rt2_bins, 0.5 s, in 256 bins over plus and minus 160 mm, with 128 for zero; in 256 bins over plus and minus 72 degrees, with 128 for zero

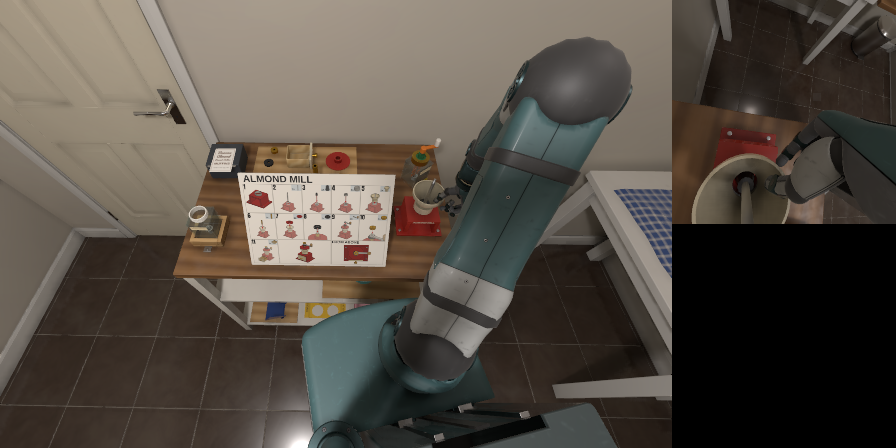R 436 -246 1001, 43 42 -80, -58 -55 -60, 7, tips 15 31 124, 15 62 126, 6 44 74. Base. Head -12 58. Camera 7 159 1703, 51 -10 -85, -20 -98 0

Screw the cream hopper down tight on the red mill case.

0 155 112 128 128 128 208 237 128 128 128 128 128 128 128 128 128 128 128 128 128 128
